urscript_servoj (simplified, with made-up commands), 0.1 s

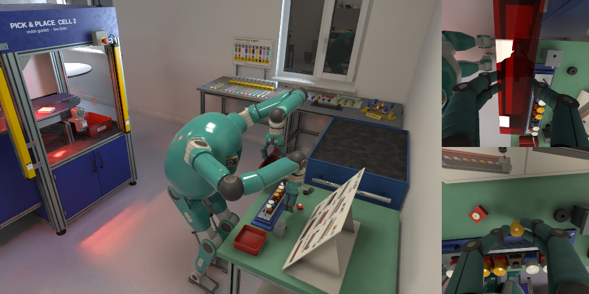R joints 106 62 -62 101 -86 98 -25, 519 -159 51, 0 1 -100, -4 -100 -1, 16, tips 0 -16 145, 12 16 146, -12 17 146. L joints 140 57 -81 124 -62 84 97, 344 48 133, 1 0 -100, 100 1 1, 40, tips 0 29 145, 12 -29 147, -12 -29 146. Torso joints 382. Base. Camera 773 -1204 874, -45 77 -46, 86 51 1
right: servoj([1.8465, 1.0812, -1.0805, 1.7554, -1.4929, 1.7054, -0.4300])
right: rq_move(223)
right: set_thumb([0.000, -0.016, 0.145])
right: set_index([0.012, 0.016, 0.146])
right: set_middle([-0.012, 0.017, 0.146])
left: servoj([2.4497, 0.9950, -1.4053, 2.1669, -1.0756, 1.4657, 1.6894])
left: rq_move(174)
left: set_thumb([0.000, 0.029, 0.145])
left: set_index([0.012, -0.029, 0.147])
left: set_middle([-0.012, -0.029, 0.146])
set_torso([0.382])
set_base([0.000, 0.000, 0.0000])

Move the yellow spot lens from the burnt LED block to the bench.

right: servoj([1.8031, 1.0733, -1.0981, 1.7708, -1.5369, 1.6658, -0.4754])
right: rq_move(253)
right: set_thumb([0.000, -0.005, 0.141])
right: set_index([0.012, 0.008, 0.144])
right: set_middle([-0.012, 0.008, 0.143])
left: servoj([2.4507, 0.9962, -1.4040, 2.1663, -1.0736, 1.4668, 1.6888])
left: rq_move(204)
left: set_thumb([0.000, 0.008, 0.138])
left: set_index([0.012, -0.012, 0.142])
left: set_middle([-0.012, -0.012, 0.142])
set_base([0.000, 0.000, -0.0002])
